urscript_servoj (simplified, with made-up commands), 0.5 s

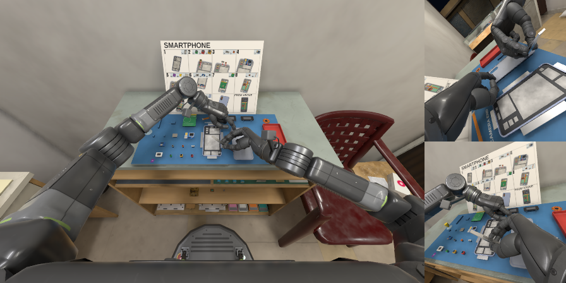R joints 34 52 -52 134 26 -46 101, 403 -51 69, 9 81 -58, 99 -10 2, 3, tips 15 38 124, 24 56 126, 6 55 125, -10 43 56, -22 41 51. L joints 67 13 -60 63 95 -71 -58, 529 -37 16, -1 -16 -99, 9 98 -16, 0, tips 32 -78 94, 29 -110 122, 5 -40 64, -10 -37 59, -22 -37 55. Torso joints 291. Base. Head 0 50. Camera 88 -1 494, 61 0 -79, 0 -100 0
right: servoj([0.5902, 0.9080, -0.9045, 2.3333, 0.4486, -0.8039, 1.7680])
right: rq_move(248)
right: set_thumb([0.015, 0.038, 0.124])
right: set_index([0.024, 0.056, 0.126])
right: set_middle([0.006, 0.055, 0.125])
right: set_ring([-0.010, 0.043, 0.056])
right: set_little([-0.022, 0.041, 0.051])
left: servoj([1.1690, 0.2321, -1.0503, 1.1075, 1.6611, -1.2387, -1.0060])
left: rq_move(255)
left: set_thumb([0.032, -0.078, 0.094])
left: set_index([0.029, -0.110, 0.122])
left: set_middle([0.005, -0.040, 0.064])
left: set_ring([-0.010, -0.037, 0.059])
left: set_little([-0.022, -0.037, 0.055])
set_torso([0.291])
set_base([0.000, 0.000, 0.0000])
set_head([-0.0017, 0.8744])

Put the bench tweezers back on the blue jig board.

right: servoj([0.7290, 0.9304, -0.9455, 2.2300, 0.6383, -0.7180, 1.6104])
right: rq_move(255)
right: set_thumb([0.017, 0.053, 0.118])
right: set_index([0.021, 0.046, 0.121])
right: set_middle([0.006, 0.048, 0.122])
right: set_ring([-0.011, 0.043, 0.056])
right: set_little([-0.021, 0.041, 0.051])
left: servoj([1.1702, 0.2297, -1.0610, 1.1050, 1.6488, -1.2406, -1.0025])
left: set_thumb([0.033, -0.078, 0.094])
left: set_index([0.029, -0.103, 0.124])
left: set_ring([-0.010, -0.038, 0.059])
set_base([0.000, 0.000, -0.0001])
set_head([-0.0039, 0.8723])
